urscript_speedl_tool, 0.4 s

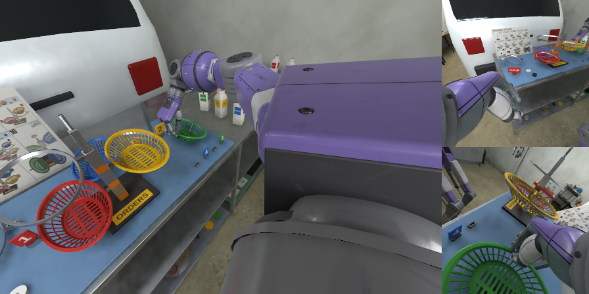R -180 412 516, 1 100 3, -54 3 -84, 0, tips 15 39 124, 23 52 125, 6 52 124, -10 41 59. L -318 330 -316, 33 87 37, 75 0 -66, 15, tips 15 -32 125, 24 -61 125, 7 -62 125, -10 -40 66. Base. Head -69 44. Camera 1277, 0 69 72, 100 0 0

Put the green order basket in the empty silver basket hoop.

speedl(in_tool([-0.002, 0.000, -0.081, 0.51, 0.00, 0.00]), a=5) # right
rq_move(255) # right
set_thumb([0.000, 0.000, 0.000]) # right
set_index([0.000, 0.000, 0.000]) # right
set_middle([-0.001, 0.003, 0.002]) # right
set_ring([0.000, 0.003, -0.004]) # right
speedl(in_tool([0.000, 0.000, 0.000, 0.00, 0.00, 0.00]), a=5) # left
rq_move(216) # left
set_thumb([0.000, 0.000, 0.000]) # left
set_index([0.000, 0.000, 0.000]) # left
set_middle([0.000, 0.000, 0.000]) # left
set_ring([0.000, 0.000, 0.000]) # left
set_base([0.000, 0.000, 0.000])
set_head([0.00, 0.00])
